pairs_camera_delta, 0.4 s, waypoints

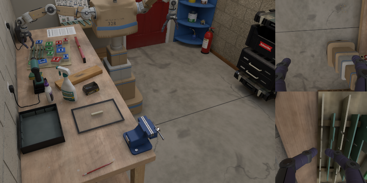R -986 -408 2059, 0 83 56, 97 -14 21, 15, tips 0 -16 146, 0 15 147. L 282 -543 1972, -2 77 63, -92 22 -31, 126, tips 0 75 146, 0 -74 147. Base. Camera 1965, 2 -78 -63

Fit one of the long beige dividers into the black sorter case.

R: position x=+0 y=+19 z=+13 rotation rx=+0.1 ry=-0.4 rz=-0.3 grip=+1 thumb thumb_x=+0 thumb_y=+0 thumb_z=+0 index index_x=+0 index_y=+0 index_z=+0 | L: position x=+0 y=+0 z=+0 rotation rx=-0.1 ry=+0.0 rz=+0.0 | base forward=+0 left=+0 turn_left=+0.0
